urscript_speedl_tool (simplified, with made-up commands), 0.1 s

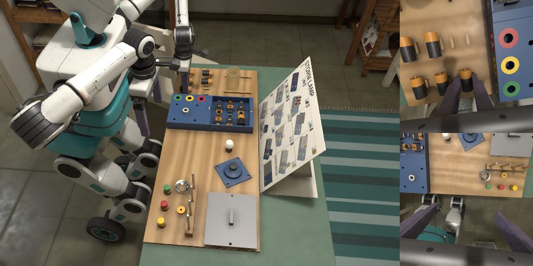R -157 766 712, 0 100 0, -19 0 -98, 128. L -76 1016 1105, 0 100 0, -11 0 -99, 25. Base. Camera 1049, -1 77 64, 100 2 0

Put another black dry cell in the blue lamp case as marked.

right: speedl(in_tool([0.000, 0.000, 0.000, 0.00, 0.00, 0.00]), a=5)
right: rq_move(0)
left: speedl(in_tool([0.011, 0.007, -0.087, 0.00, 0.00, 0.00]), a=5)
left: rq_move(221)
set_base([0.000, 0.000, 0.00])
